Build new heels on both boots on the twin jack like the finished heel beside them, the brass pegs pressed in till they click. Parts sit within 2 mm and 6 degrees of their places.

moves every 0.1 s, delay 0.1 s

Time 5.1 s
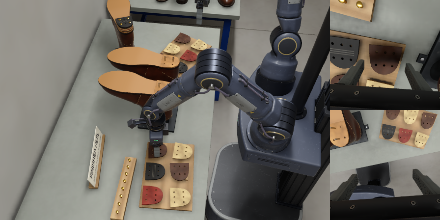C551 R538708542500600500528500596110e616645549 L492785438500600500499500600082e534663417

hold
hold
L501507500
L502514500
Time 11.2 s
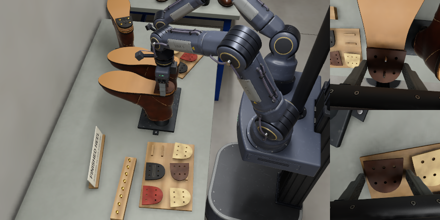C551 R497793568500600500564500577082e559685562 L500743476500600500517500599070e550651425

hold
hold
hold
hold
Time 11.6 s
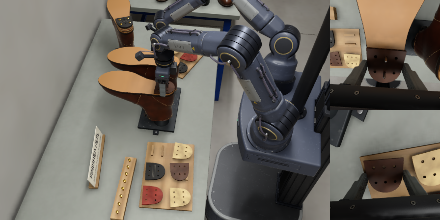C551 R497793568500600500564500577070e559685562 L500743476500600500517500599077e550651425

hold
R501498500500500500490 L501498500
R501494500 L501494500
R501487499 L502488498
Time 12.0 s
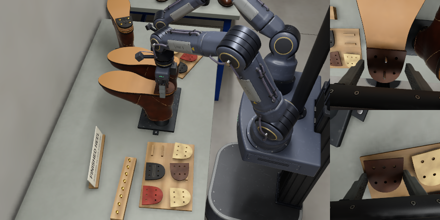C551 R497792569500600500564500577070e559684562 L500742476500600500516500599082e550651425

R501477496500498500500 L504481491
R502466492500495500500 L508476481
R504452485500492500500 L514476466
R505441478500489500500 L520482453
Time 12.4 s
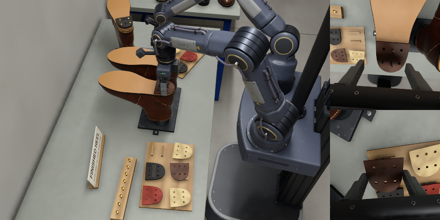C551 R498778565499600500558501581070e564676559 L503733468500600500517500599082e557648417

R506437473500486500500 L521499448
R506438470500485499500 L520518451
R506443468500485499500 L516535461
R506445463500485500500 L513546471
